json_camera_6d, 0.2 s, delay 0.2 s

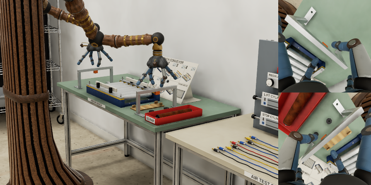R 115 -58 2644, 0 97 24, -56 -20 81, 67, tips 0 -43 179, 146 0 158, 0 43 179, -146 0 157. L -347 -228 3313, 0 97 24, -55 -21 81, 68, tips 0 44 179, 146 0 157, 0 -44 179, -146 0 157. Base. Camera 1568, 0 -97 -24
{"right": {"position": [0.115, -0.058, 2.644], "rotation": [-0.830, 0.136, -0.541, -0.558, -0.200, 0.805], "gripper": 0.067, "thumb": [0.000, -0.043, 0.179], "index": [0.146, 0.000, 0.158], "middle": [0.000, 0.043, 0.179], "ring": [-0.146, 0.000, 0.157]}, "left": {"position": [-0.347, -0.228, 3.313], "rotation": [-0.832, 0.132, -0.539, -0.555, -0.205, 0.806], "gripper": 0.068, "thumb": [0.000, 0.044, 0.179], "index": [0.146, 0.000, 0.157], "middle": [0.000, -0.044, 0.179], "ring": [-0.146, 0.000, 0.157]}, "base": [0.000, 0.000, 0.000]}

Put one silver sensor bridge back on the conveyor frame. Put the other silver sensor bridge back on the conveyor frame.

{"right": {"position": [0.115, -0.049, 2.646], "rotation": [-0.830, 0.136, -0.541, -0.558, -0.201, 0.805], "gripper": 0.058, "thumb": [0.000, -0.038, 0.179], "index": [0.146, 0.000, 0.157], "middle": [0.000, 0.038, 0.179], "ring": [-0.147, 0.000, 0.158]}, "left": {"position": [-0.346, -0.219, 3.315], "rotation": [-0.832, 0.132, -0.539, -0.555, -0.205, 0.806], "gripper": 0.060, "thumb": [0.000, 0.040, 0.179], "index": [0.146, 0.000, 0.157], "middle": [0.000, -0.039, 0.179], "ring": [-0.145, 0.000, 0.158]}, "base": [0.000, 0.000, 0.000]}
